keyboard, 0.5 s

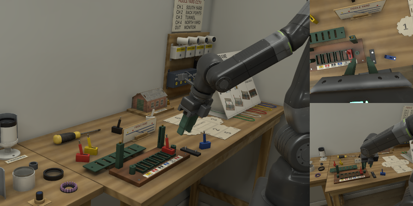R 128 389 1072, -24 95 20, 66 1 75, 32. Base. Camera 486, 2 28 96, 100 -8 0

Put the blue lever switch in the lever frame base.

> d85 r9 w60 k3 e13 l2 z32
